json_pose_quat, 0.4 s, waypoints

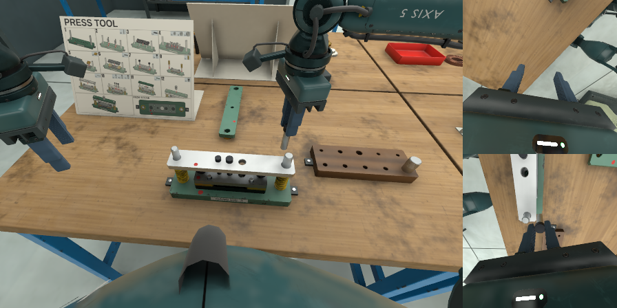R 434 -153 1038, 0 0 -100, 100 8 0, 20. L 398 271 1042, 0 0 -100, -96 -28 0, 60. Base. Head -5 48. Camera 108 -7 1325, 67 -6 -74, -9 -100 0
{"right": {"position": [0.434, -0.153, 1.038], "rotation": [0.002, 0.677, 0.736, -0.001], "gripper": 0.020}, "left": {"position": [0.398, 0.271, 1.042], "rotation": [0.001, -0.801, 0.599, 0.000], "gripper": 0.060}, "base": [0.000, 0.000, 0.000], "head": [-0.087, 0.837]}

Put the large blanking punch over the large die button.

{"right": {"position": [0.417, -0.065, 1.058], "rotation": [0.000, 0.677, 0.736, 0.001], "gripper": 0.000}, "left": {"rotation": [0.001, -0.801, 0.599, -0.001]}}
